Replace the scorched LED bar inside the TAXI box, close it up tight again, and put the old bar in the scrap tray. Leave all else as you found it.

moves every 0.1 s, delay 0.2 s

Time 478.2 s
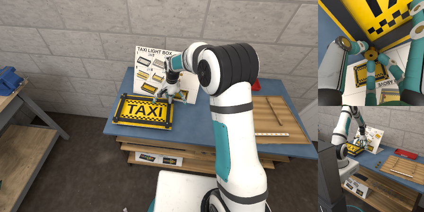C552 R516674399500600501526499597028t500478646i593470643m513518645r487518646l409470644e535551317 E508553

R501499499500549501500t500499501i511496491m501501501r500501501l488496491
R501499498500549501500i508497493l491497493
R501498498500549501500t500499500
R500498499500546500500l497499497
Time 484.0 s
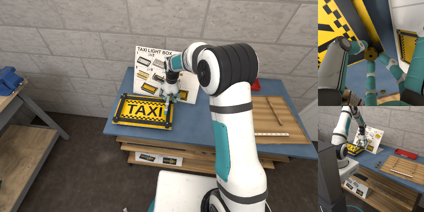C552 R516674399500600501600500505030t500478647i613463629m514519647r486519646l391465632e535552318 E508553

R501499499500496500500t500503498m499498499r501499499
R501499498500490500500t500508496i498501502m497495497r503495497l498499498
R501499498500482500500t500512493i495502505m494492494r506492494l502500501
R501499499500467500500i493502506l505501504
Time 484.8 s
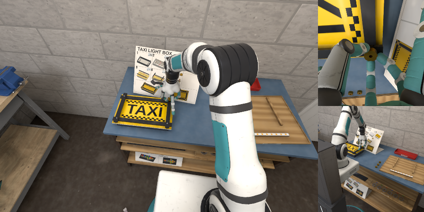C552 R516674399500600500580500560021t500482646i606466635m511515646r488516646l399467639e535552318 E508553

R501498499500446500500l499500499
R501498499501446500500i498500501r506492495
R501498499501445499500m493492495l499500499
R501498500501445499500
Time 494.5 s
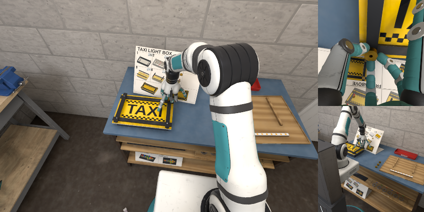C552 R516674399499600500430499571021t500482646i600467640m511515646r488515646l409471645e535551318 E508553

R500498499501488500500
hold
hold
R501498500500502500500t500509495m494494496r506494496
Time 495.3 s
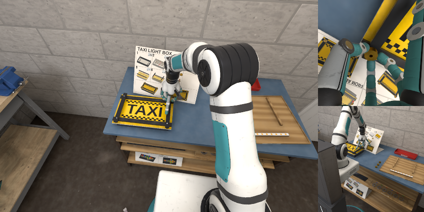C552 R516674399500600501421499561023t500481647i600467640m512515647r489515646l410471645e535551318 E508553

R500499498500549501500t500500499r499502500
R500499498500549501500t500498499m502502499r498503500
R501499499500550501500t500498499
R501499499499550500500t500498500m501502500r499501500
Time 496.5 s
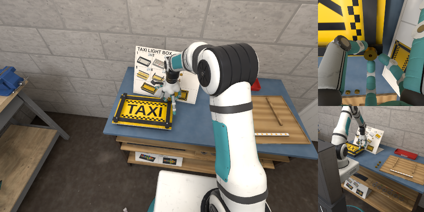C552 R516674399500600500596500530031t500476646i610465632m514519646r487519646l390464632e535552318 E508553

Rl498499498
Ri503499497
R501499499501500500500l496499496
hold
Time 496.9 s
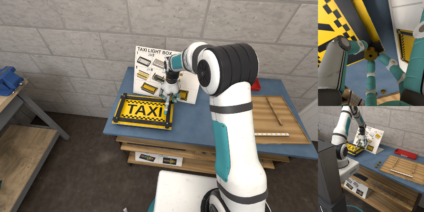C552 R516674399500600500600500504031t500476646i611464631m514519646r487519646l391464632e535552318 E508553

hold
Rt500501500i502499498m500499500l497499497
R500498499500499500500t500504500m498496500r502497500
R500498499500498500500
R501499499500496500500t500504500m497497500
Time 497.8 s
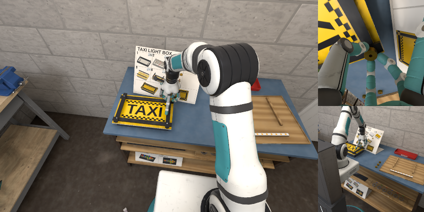C552 R516673399500600501599500515023t500481647i613463629m511515647r488516647l390465632e535551317 E508553

R501499499500447500500t500511494i492503507m495491495r506492495l505502504
R501499499500446500500t500511494i492502506l507502506
R501498499500446500500i493502505l506502505
R501498499501446500500i494502504l506502505
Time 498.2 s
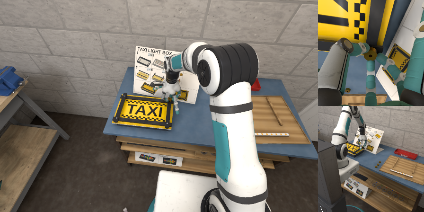C552 R516674399500600500567500574021t500482645i607466635m510515646r489515645l394466635e535552318 E508553

R501499499501445500500i494502504l504501503
R501498499500445500500i493502504
R501498499500446499500i493502504m496491495
R501499499501446499500i494502503
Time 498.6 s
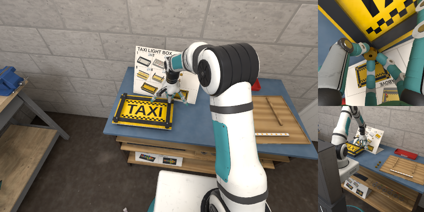C552 R516674399499600501493499600020t500482645i599468640m510515646r489515645l400467640e535551318 E508553

R501498499501445500500i495502503
R501498500500449500500
R501499500500468500500i497501501
hold
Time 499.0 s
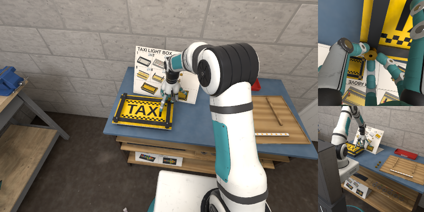C552 R516673399499600501423499564020t500482645i592470644m511514646r489515645l400467640e535551318 E508553

hold
R501498499500500500500
hold
hold
R501499499501502500500t500508496m496494496r503495497
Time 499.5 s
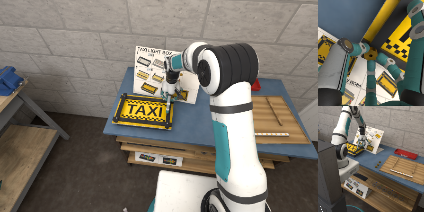C552 R516673399499600500412499548020t500482645i589471645m511514646r490515645l400467640e535552318 E508553

R501499499501507500500t500503499m499498499r501498499
R501499499500523500500t500499500m500501500r499500500
R501499499500540500500r499500500
R500499499500548500500t500499500m500501500r499500500
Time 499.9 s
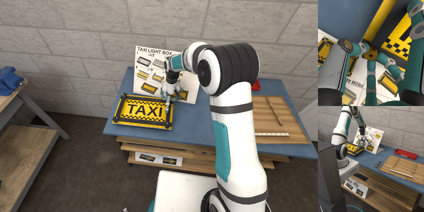C552 R516673399500600501421499561022t500481646i589471645m512515646r490516646l400467640e535551318 E508553

R500499499500549501500r499501500
R501499499500549501500t500499500i502500499m501502500r499502500l499500499
R501499499500550501500t500499499r499501500
R501499499500550501500t500499499m501501500
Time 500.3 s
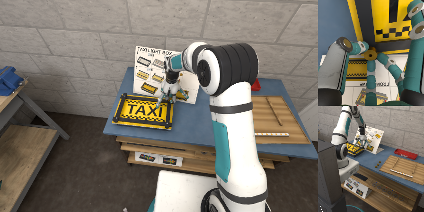C552 R516674399500600501481499598025t500479646i589471645m512516646r488517646l400468640e535551318 E508553

R501499499500549500500
R501499498499549500500i505498497m500501500l495498496
R500499498500549501500t500500501i509497495r499501500l495498497
R501499499500549501500t500499501i511496493m501502500l490497492
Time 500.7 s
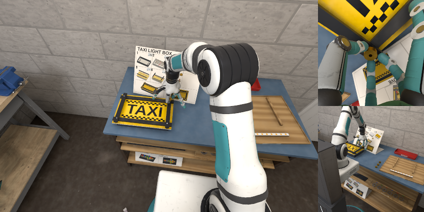C552 R516674399500600500552500586027t500478645i592471643m513517646r488517646l403469642e535552318 E508553

R501499499500549500500i514495491r499502501l492498494
R501499499500549500500i511496492r499501501l490497491
R501499499500546501500t500499501i509497493l492497493
R501498499500529501500t500499500
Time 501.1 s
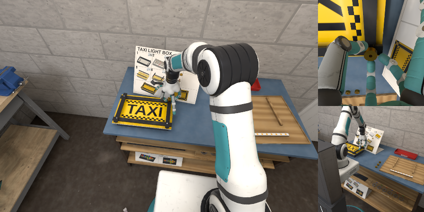C552 R516674399500600501596500530030t500477646i607465634m514519646r487519646l394466635e535552318 E508553

R501498499500511500500t500499500i503499497l496499497
Ri502499498
hold
Rt500501500m500499500r501499500
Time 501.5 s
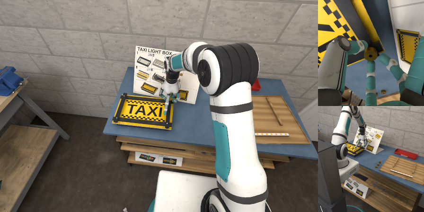C552 R516673399500600501600500503032t500476646i612464629m514519646r486519647l387463629e535551318 E508553

R501499498500499500500t500505500m498497500r503496500
hold
R500499499500498500500t500505500m497497500r503496500
R500499499500496500500t500504500m497497500r502497500
R501499499500490500500t500499500m497496500r500499499
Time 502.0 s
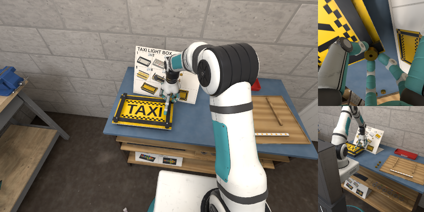C552 R516673399500600500600500505025t500480647i613463629m513517646r488516647l387464629e535551318 E508553

R501499499500482500500t500504497i499501501m498497498r504495497l501500501
R501500499501468500500t500509495i495502504m497494496r506493495l504501504
R500499499501455500500t500510495i494502505r507493496l507502506
R501498499500449500500t500510495i494502505m497494496r507493495l507502506
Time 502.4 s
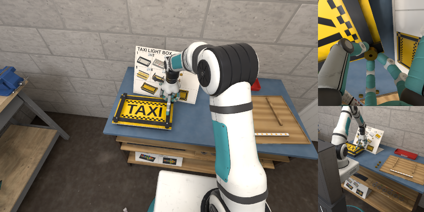C552 R516673399500600500597500525022t500481646i612464629m511516647r488515647l388464630e535551317 E508553

R501499500500448500500t500512494i494502505m495492495r508491494l506502505
R501499500500448500500i494502505l506502505
R501498499501448500500i494502504r508491494l506502505
R501498499501449500500i494502504
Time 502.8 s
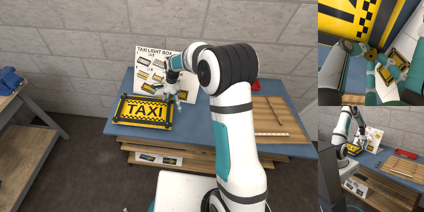C552 R516674399500600500554500584021t500482646i605466636m511515646r489515646l395466636e535552318 E508553

R501498499500449500500i493502504
R500499499500448499500i493502504m494493495
R500499499501448500500i494502504
R500499499501448500500i495502503
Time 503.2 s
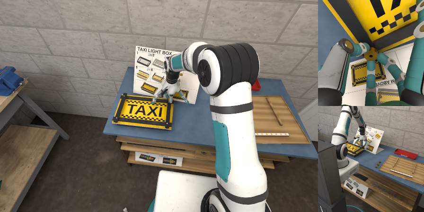C552 R516673399499600500481500598021t500482646i597469641m512515646r489515646l400468640e535551318 E508553

R501498499500448500500i495502503
R501498499500458499500
R501497499500478500500
R500495499
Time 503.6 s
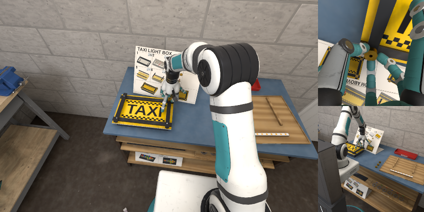C552 R516673399499600500419499558021t500482646i591471645m511515645r489515646l400468640e535551317 E508553

R501493499t500510495m495495497r506492496
R501493499t500508496m495496497r504493496
hold
hold
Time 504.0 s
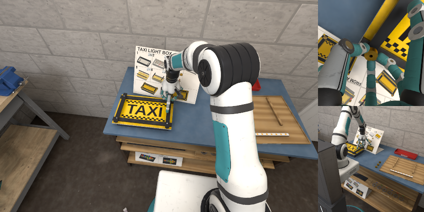C552 R516672399499600500412499548021t500482646i589471645m512515646r489515647l400468640e535551317 E508553

Rm496495497r505493496
hold
R503496498500502500500
R506491497500506500500
R516489496500515500500
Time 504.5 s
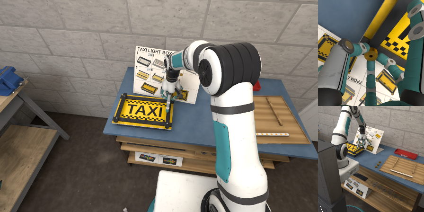C552 R516671399499600500413499549021t500482646i589471645m511516646r489515647l400468640e536550316 E508553

R531493493500529500500
R544496490500540500500r506492495
R551498489500545500500t500510495m495494497r507491495
R552499489500547500500t500511494m494493496r507490494
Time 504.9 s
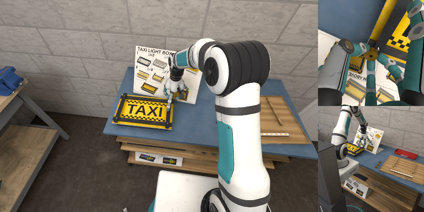C552 R525668397499600500432499573021t500482646i589471645m511515646r489515647l400468640e541547313 E508553

R552499488500547500500t500512494m493492495
R552499488500547500500
R553499488500548500500
R551501489500548500500
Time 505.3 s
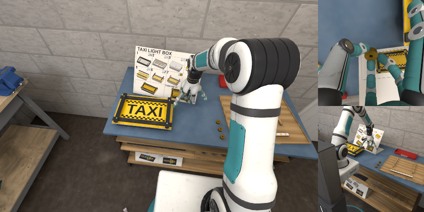C552 R547668392499600501495499600021t500482646i589471645m511515646r489515647l400468640e550544310 E508553

R549505489499547500500
R545513490499547500500
R542522491500548499500
R538529491500547499500
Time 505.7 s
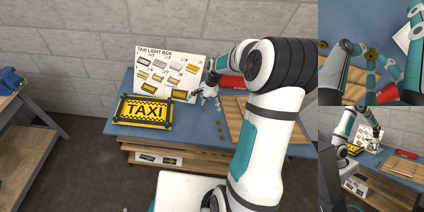C552 R568670388499600500561500579021t500482646i589471645m511515646r489515647l400468640e558544310 E508553

R534534492500546500500
R528533494500540500500
R520527495500530499500
R513520496501519499500
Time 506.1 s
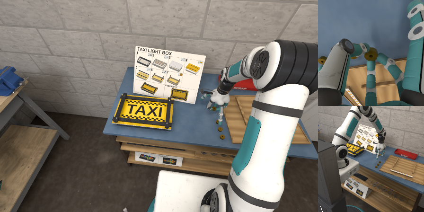C552 R584683385499600500598501522021t500482646i589471645m511515646r489515647l400468640e565550315 E508553

R506513498501509500500
R502508498t500509495m494494496r506491495
R500503499t500508496m495496497r505493496
hold
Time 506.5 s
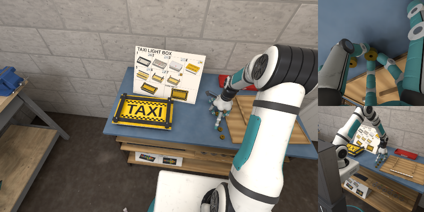C552 R588692384500600500600500498021t500482646i589471645m511515646r489515647l400468640e568553318 E508553

Rm495495496r506492495
Rm495495497r505492496
hold
Rm496495497
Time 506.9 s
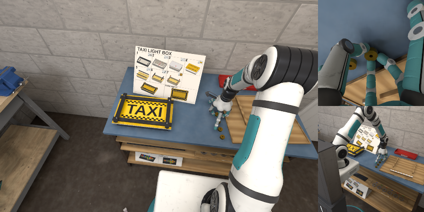C552 R588692384500600500600500498021t500482646i589471645m511516646r489515647l400468640e568553318 E508553

R499500500
hold
R500500499m495495496r506492495
Rt500510495m494494496r506491495
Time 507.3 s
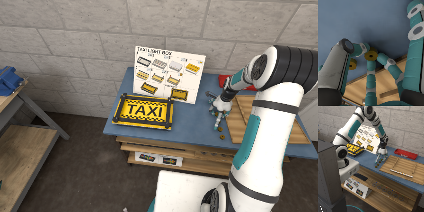C552 R588692384500600500600500498021t500482646i589471645m511516646r489515647l400468640e568554318 E508553

Rt500511494m494493496r507490494
Rt500507496m496496497r504493496
Rt500503499m498498499r502497499
Rt500499500m500501500r500501500
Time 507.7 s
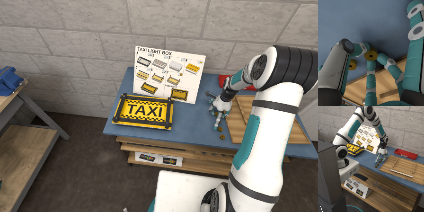C552 R588692384500600500600500498021t500482646i589471645m511516646r489515647l400468640e568554318 E508553

Rm500501500
Rt500499500m500501500r499501500
Rm501501500r499501500
Rt500497500m502502500r498503500
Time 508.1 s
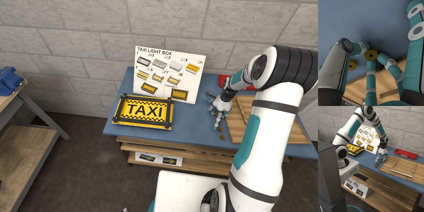C552 R588692384500600500600500498024t500480647i589471645m512517646r489516647l400468640e568554318 E508553

Rt500493500i507498496m503504500r495506500l496499497
Rt500492500i513495492m503504500r495506500l493498494
Rt500493500i515495490r495506500l493498494
R500499499i513496491m500501500l491497493
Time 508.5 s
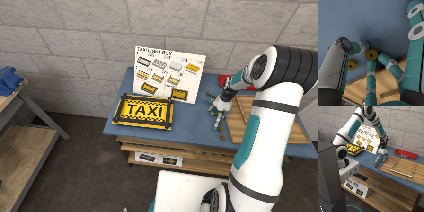C552 R588692384500600500600500498032t500476646i593470644m514519646r486519646l399467639e568554318 E508553

R500493499i513496490l492497493
R498485499t500506498i507498495m497496499r503496499l497499497
R488474500500501500500t500512496i497501502m495493497r506491497l504501504
R477466500t500499501i502499498m501501501r500501501l498499498
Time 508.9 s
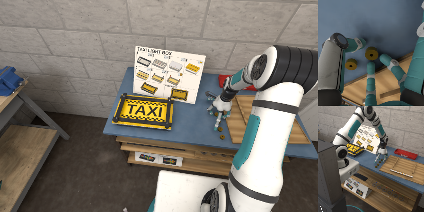C552 R588691384500600500600500498040t500471646i610465632m515521646r483524646l389464631e567552317 E508553

R468460500500501500500t500497502r499501501
R462458500500501500500m503504502
R457464501500501500500r500500501
R454474500
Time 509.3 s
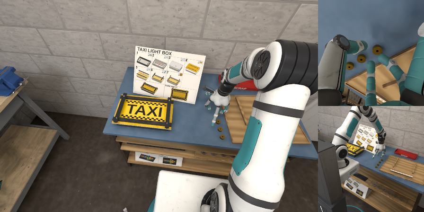C552 R577676384500600501600500497035t500474646i612464630m514520646r485521646l388463630e559543309 E508553

R454485500499501500500
R456493500
R456498501500501501500
R456499501
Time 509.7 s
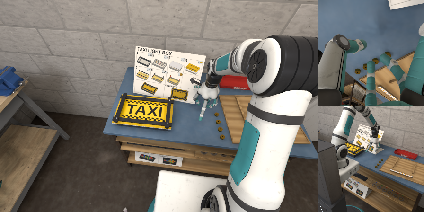C552 R558666385501600500600499495036t500474646i613463629m515521647r485521647l387463629e551540305 E508553

R456499500500501501500
R457498500500502501500
R457499500
R456499500
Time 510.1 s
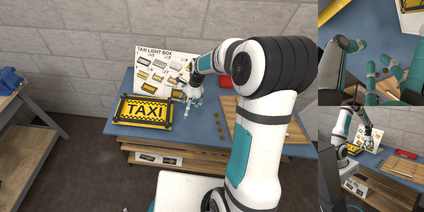C552 R538666386501600500600499494036t500474646i613463629m515521647r485521647l387463629e544541306 E508553

R456499500500501500500
R457499500
R457499500
R457499500500501501500
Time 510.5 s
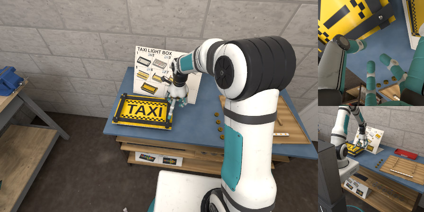C552 R519666386501600500600499492036t500474646i613463629m515521647r485521647l387463629e537542307 E508553

R456498500
R456498500501501501500
R456499500
R457499500500501501500
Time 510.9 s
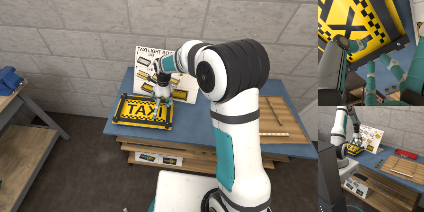C552 R500666387501600500600499491036t500474646i613463629m515521647r485521647l387463629e529545308 E508553

R457499500
R457498500500501500500
R456498500500501500500
R456499500500501501500
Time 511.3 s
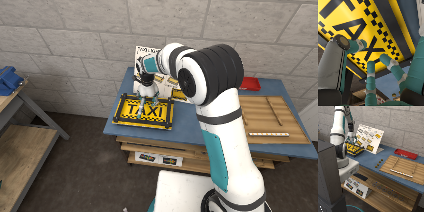C552 R481666388500600500599500490036t500474646i613463629m515521647r485521647l387463629e520550311 E508553

R456499500500501501500
R457498500
R458498500501501500500
R460499500
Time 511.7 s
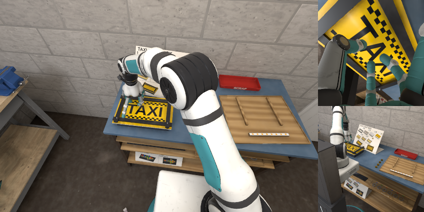C552 R462666388501600500599499488036t500474646i613463629m515521647r485521647l387463629e511557313 E508553

R468499499500501501500
R479499499
R490498500
hold
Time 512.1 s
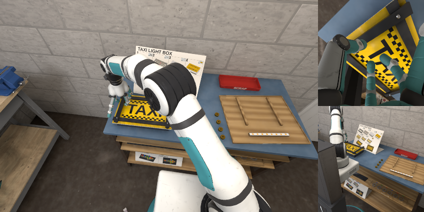C552 R447666389501600500599499487036t500474646i613463629m515521647r485521647l387463629e505564314 E508553

hold
hold
hold
hold
hold
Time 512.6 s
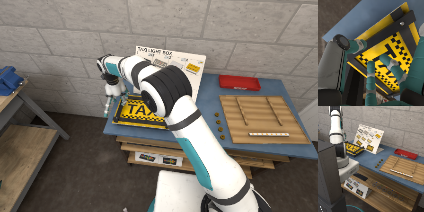C552 R445666389500600500599500487036t500474646i613463629m515521647r485521647l387463629e504565314 E508553

R502498498
hold
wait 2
R501507499
R501515498
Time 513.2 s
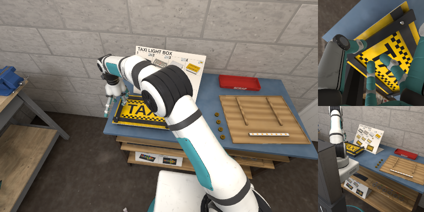C552 R445665389500600500599500487036t500474646i613463629m515521647r485521647l387463629e504564314 E508553

R501521498
R500522498501500500500
R501519498
R501513498
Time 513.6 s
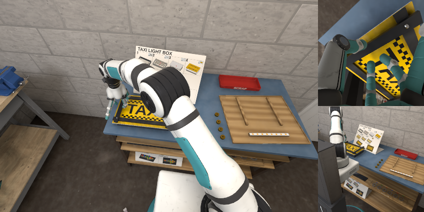C552 R445674389500600500599500487036t500474646i613463629m515521647r485521647l387463629e503568316 E508553

R501506499
hold
hold
hold
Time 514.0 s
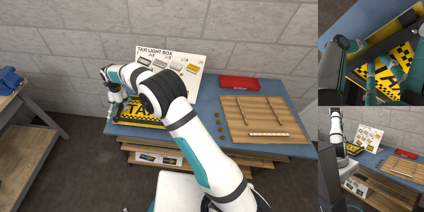C552 R445678389500600500599500487036t500474646i613463629m515521647r485521647l387463629e502569317 E508553

Rt500503500m498497500r502497500
Rt500504500m497496500r503495500
Rt500504500m497496500r503495500
Rt500504501m497496500r504495500
Rt500504500m497496500r504495499
Rt500505500m497495500r504495499
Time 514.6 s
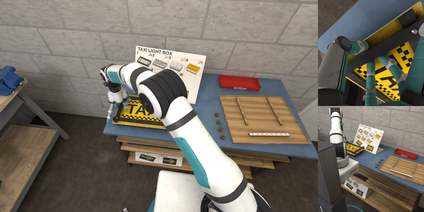C552 R445678389500600500599500487027t500478646i613463629m512517647r488517647l387463629e502569317 E508553

Rt500501499m498497499r501499499
Rt500507496i498501502m497495496r504494496l502501502
Rt500514492i494502505m494491493r507489493l505502505
R501498499t500519489m492488491r509486491l506502505
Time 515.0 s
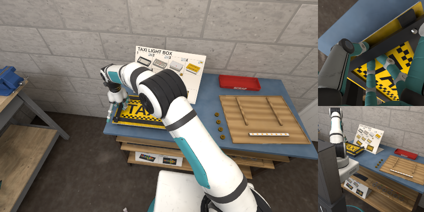C552 R445678389500600500599500487022t500480647i613463629m510515647r490515647l387463629e502569317 E508553

R501496499t500518490i494502505m492488493l506502505
R501492498i494502505m493489493r507487492l506502505
R501487498i494502505l506502505
R501483498i494502504m494488493l506502504
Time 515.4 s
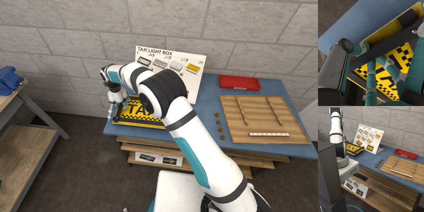C552 R445677389500600500599500487019t500481646i606466635m509514646r491514646l394465635e502569316 E508553

R504477499i494502504l506502504
R508471499i493502504m495488493r506486492l506502504
R522473498i493502504l507502504
R543484497499499500500i493502504
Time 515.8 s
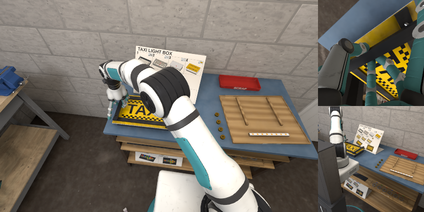C552 R446669388500600500599500487018t500482646i599468640m509514646r491514646l401468640e505564314 E508553

R559494496
R565498496500499500500i496501502l504501502
R565499495
R565499495500499500500
